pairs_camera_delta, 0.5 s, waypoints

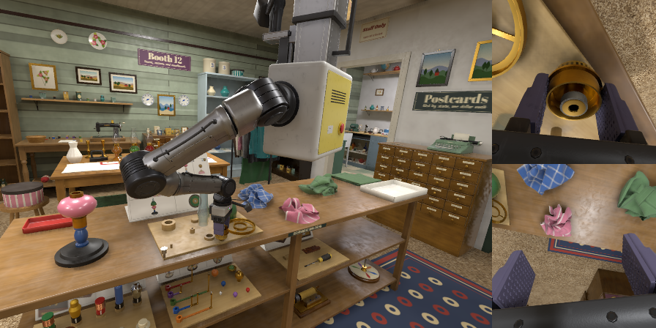R 190 -370 1353, -5 97 23, 58 -15 80, 94. L -95 250 951, -6 97 23, -25 21 -95, 52. Base. Camera 524, 6 -97 -23

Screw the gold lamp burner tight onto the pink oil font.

R: position x=+0 y=+0 z=+0 | L: position x=-88 y=-90 z=-45 rotation rx=+0.9 ry=-14.3 rz=-3.4 grip=-10 | base forward=+0 left=+0 turn_left=+0.0
